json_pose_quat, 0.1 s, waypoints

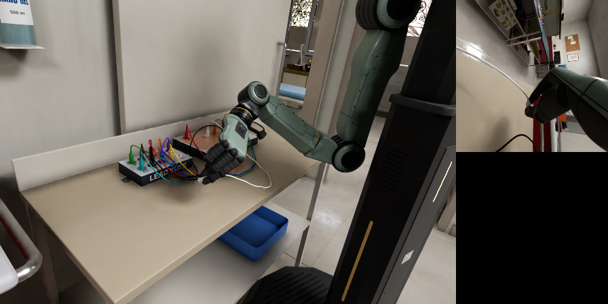R 149 447 91, 18 64 -75, -93 35 8, 0, tips 18 42 148, 22 68 150, 8 53 78, -13 50 70. Base. Camera -378 748 424, 76 -51 -40, -52 -85 9
{"arm": {"position": [0.149, 0.447, 0.091], "rotation": [0.269, -0.522, 0.776, 0.231], "gripper": 0.000, "thumb": [0.018, 0.042, 0.148], "index": [0.022, 0.068, 0.150], "middle": [0.008, 0.053, 0.078], "ring": [-0.013, 0.050, 0.070]}, "base": [0.000, 0.000, 0.000]}

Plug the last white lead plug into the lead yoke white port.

{"arm": {"position": [0.157, 0.440, 0.101], "rotation": [0.261, -0.472, 0.819, 0.198], "thumb": [0.019, 0.050, 0.146], "index": [0.023, 0.060, 0.148], "middle": [0.008, 0.054, 0.077], "ring": [-0.013, 0.051, 0.068]}, "base": [0.001, 0.000, 0.000]}
